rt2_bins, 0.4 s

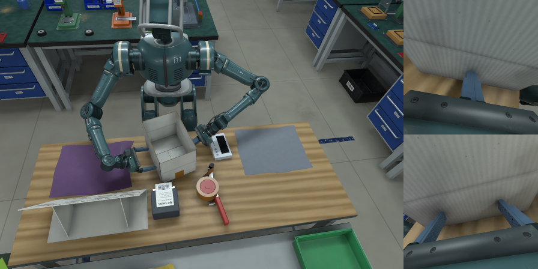R 476 -96 57, -32 86 -39, 94 35 -1, 110. L 406 110 54, 29 -79 -54, -94 -35 0, 0. Base. Camera 1192 48 1167, -61 10 -79, 9 99 5

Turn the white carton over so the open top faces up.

0 132 116 132 128 128 128 1 124 140 131 128 128 128 254 128 128 128
